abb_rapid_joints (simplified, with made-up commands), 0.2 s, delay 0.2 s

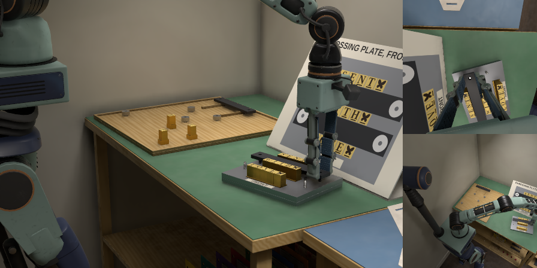R joints 48 67 9 56 -10 58 -145, 500 -456 55, -1 1 -100, -96 -28 0, 30. Torso joints 412. Base. Camera -292 -1476 498, 44 85 -28, 89 -46 -2
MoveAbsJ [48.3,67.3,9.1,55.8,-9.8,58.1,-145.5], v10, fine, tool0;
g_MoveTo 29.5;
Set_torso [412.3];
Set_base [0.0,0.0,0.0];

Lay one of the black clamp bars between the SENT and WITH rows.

MoveAbsJ [48.3,68.1,9.1,55.4,-9.9,57.9,-145.5], v40, fine, tool0;
g_MoveTo 0.3;
Set_base [-0.1,0.0,0.0];
